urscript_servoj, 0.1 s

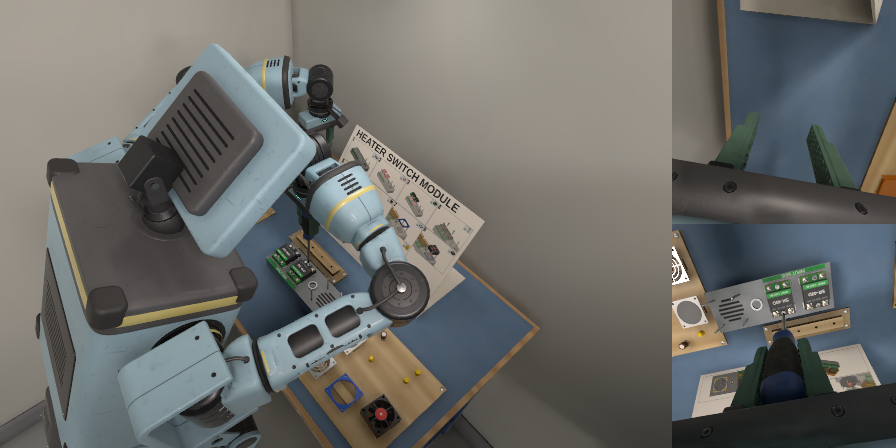R joints 124 12 -75 105 -78 104 -92, 388 8 209, 0 1 -100, -14 99 1, 29. L joints 125 43 -95 75 96 -92 122, 600 317 126, 1 0 -100, -100 0 -1, 51. Torso joints 414. Base. Camera 79 -553 973, 36 53 -76, 85 -53 4
servoj([2.1643, 0.2048, -1.3003, 1.8338, -1.3585, 1.8122, -1.6034]) # right
rq_move(188) # right
servoj([2.1752, 0.7455, -1.6622, 1.3098, 1.6760, -1.6051, 2.1273]) # left
rq_move(138) # left
set_torso([0.414])
set_base([0.000, 0.000, 0.0000])

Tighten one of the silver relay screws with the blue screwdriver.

servoj([2.1530, 0.2078, -1.3176, 1.8420, -1.3681, 1.7940, -1.9086]) # right
rq_move(255) # right
servoj([2.1701, 0.7446, -1.6638, 1.3085, 1.6753, -1.6018, 2.1268]) # left
set_torso([0.416])
set_base([0.000, 0.000, -0.0002])
